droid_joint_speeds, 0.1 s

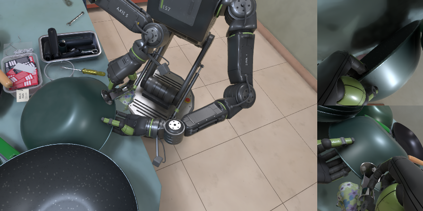R joints 103 6 -100 92 71 -100 118, 498 7 167, 0 0 -100, 82 -57 0, 0, tips 19 36 107, 20 53 108, 6 45 62, -10 43 56, -22 42 51. L joints 53 31 -59 72 134 -41 110, 616 26 153, 37 -81 46, 0 49 87, 0, tips 16 -41 123, 22 -52 125, 3 -53 125, -12 -56 121, -27 -60 109. Torso joints 275. Camera 849 244 750, -53 -15 -83, -48 86 16

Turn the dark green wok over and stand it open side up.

[0.00, 0.05, 0.00, 0.12, 0.00, -0.03, 0.07, 1.00, 0.000, 0.000, 0.000, 0.000, 0.000, 0.000, 0.000, 0.000, 0.000, 0.000, 0.000, 0.000, 0.000, 0.000, 0.000, 0.10, 0.05, -0.10, 0.13, -0.15, 0.06, 0.04, 1.00, 0.000, 0.000, 0.000, 0.000, 0.000, 0.000, 0.000, 0.000, 0.000, 0.000, 0.000, 0.000, 0.000, 0.000, 0.000, 0.000]
